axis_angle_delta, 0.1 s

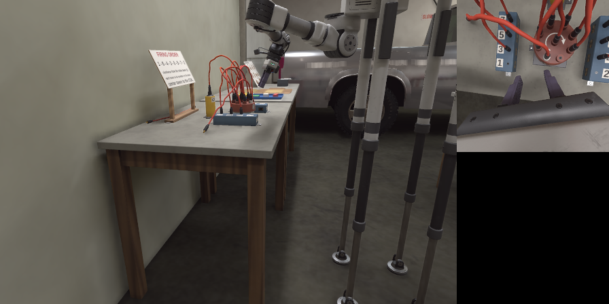R 575 -138 974, 39 13 -91, 31 -95 0, 44. Base. Camera 351 1302 1102, 26 -92 -31, -97 -26 -3

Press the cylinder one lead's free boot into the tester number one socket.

position: -0.7 4.2 2.5; rotation: -0.13 0.69 -0.71 17.7
base: 0.0 0.0 0.0
